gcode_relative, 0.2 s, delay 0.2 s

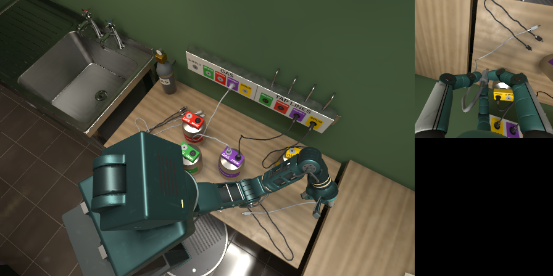R 519 -203 368, 14 -15 -98, -10 98 -16, 12, tips 0 -14 148, 14 8 150, -11 7 149. Base. Camera 105 -143 1293, 20 35 -91, 84 -54 -2

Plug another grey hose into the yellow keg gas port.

G91 G1 X0.4 Y10.0 Z52.7 A-3.4 B-7.6 C0.9 S39.8
